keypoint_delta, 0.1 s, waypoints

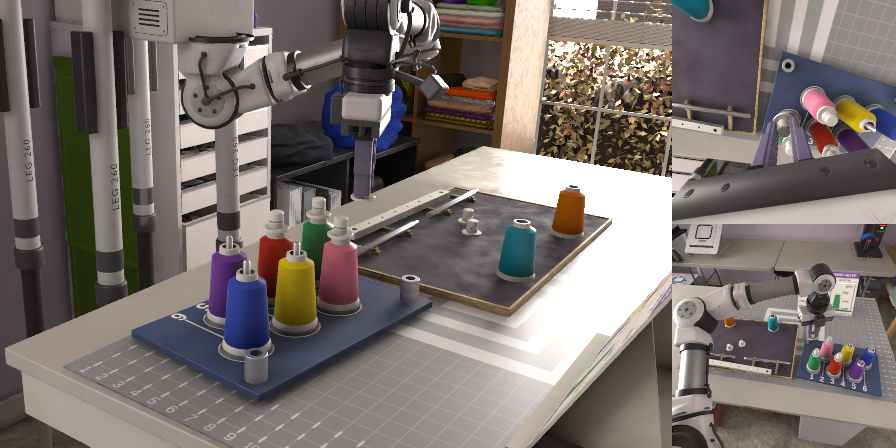R 46 278 982, 0 100 0, -18 0 -98, 17. Base. Camera 436, 1 32 95, 100 -4 0

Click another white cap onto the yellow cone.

R461485430499501481505500515 B500500500
